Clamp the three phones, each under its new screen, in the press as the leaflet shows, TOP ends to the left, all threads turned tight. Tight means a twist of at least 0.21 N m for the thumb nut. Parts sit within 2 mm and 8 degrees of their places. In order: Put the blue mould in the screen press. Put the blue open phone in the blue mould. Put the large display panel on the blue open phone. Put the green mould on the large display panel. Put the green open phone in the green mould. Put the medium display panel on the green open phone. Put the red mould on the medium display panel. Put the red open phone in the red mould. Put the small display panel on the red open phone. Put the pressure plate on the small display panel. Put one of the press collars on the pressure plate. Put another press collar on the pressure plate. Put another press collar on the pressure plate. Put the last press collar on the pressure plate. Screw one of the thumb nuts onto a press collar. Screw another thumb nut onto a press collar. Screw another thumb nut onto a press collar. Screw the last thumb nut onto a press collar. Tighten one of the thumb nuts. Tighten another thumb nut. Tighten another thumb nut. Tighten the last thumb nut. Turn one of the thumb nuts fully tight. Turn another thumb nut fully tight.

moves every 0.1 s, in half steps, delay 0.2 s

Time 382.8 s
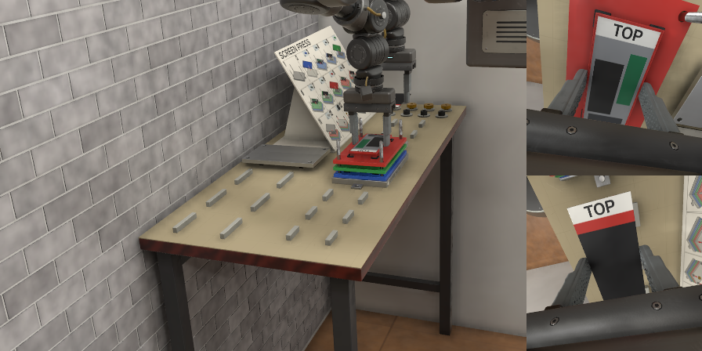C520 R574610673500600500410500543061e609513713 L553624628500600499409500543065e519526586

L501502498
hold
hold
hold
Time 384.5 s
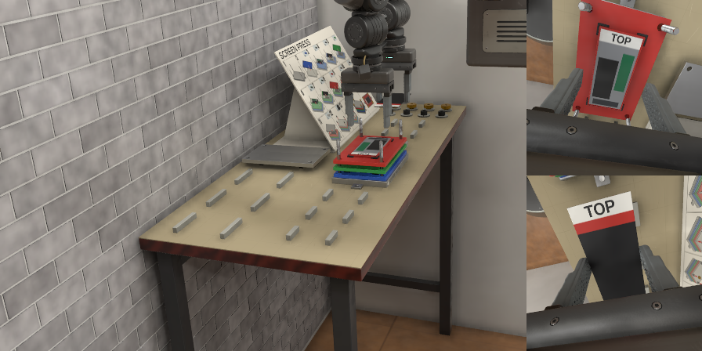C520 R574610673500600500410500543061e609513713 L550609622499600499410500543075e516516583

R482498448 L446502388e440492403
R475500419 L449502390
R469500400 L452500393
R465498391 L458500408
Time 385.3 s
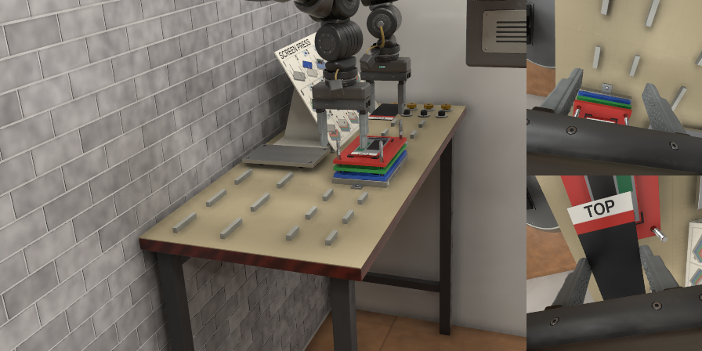C520 R564610643500600500410500543061e587515696 L532609583500600499409500543075e495513546

R478532425
R487544457
R494548486
R500532500
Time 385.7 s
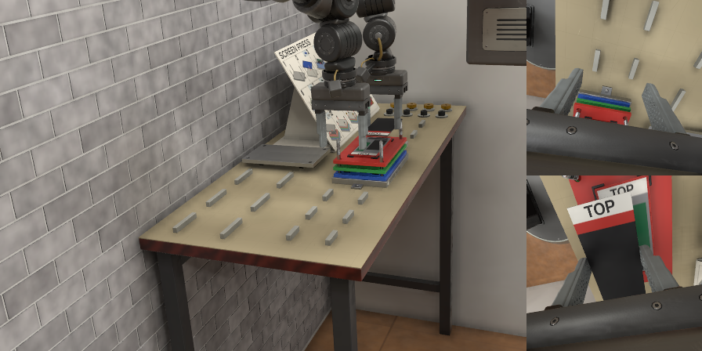C520 R559614626500600499410500544061e574519680 L532609582500600499410500543075e494513544

hold
hold
R500500500
hold
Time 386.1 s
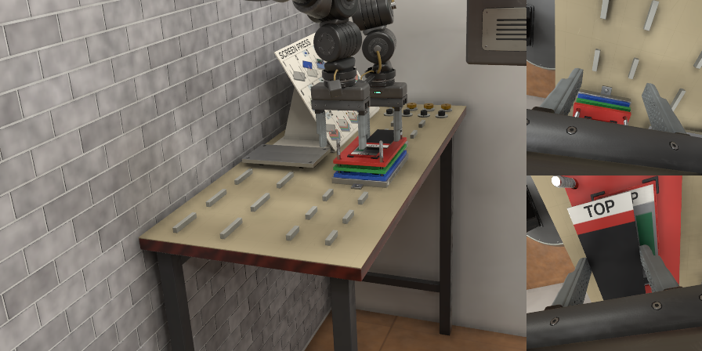C520 R559620625500600499410500543061e573524678 L532609583500600499410500543075e494513544

R500500500
R499500502
R486502506
R474506511
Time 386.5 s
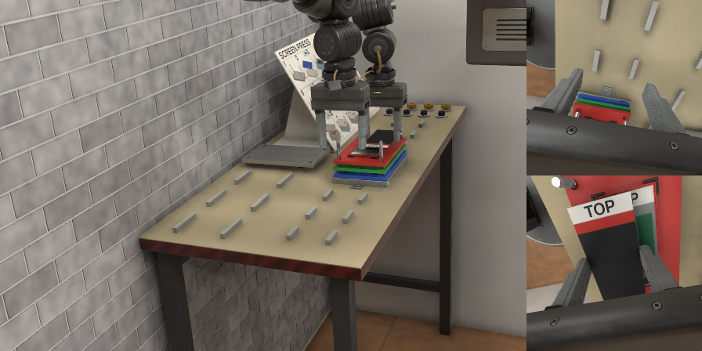C520 R558620625500600499410500543061e573524678 L531609582500600499410500543075e494513544

R470512514
R476516512
R487514507
R496510503
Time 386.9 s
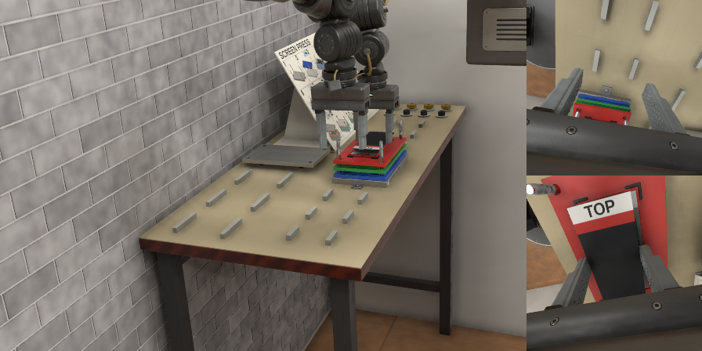C520 R554622627500600499410500544061e573525678 L531609582500600499410500543075e494513544

R501506498
R501502498
hold
hold
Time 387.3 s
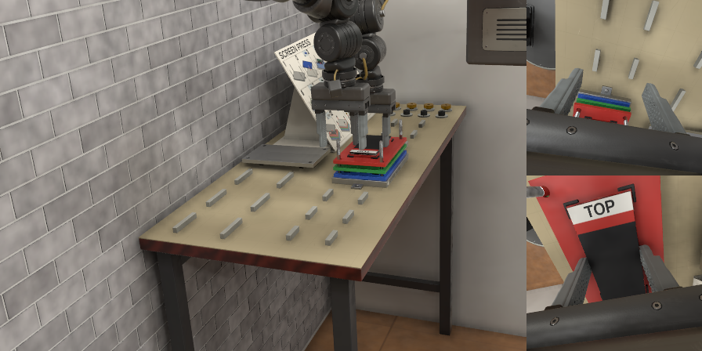C520 R553624628500600499410500543061e573526678 L532609583500600499410500543075e494513544

R500500500500498500510
hold
hold
hold
hold
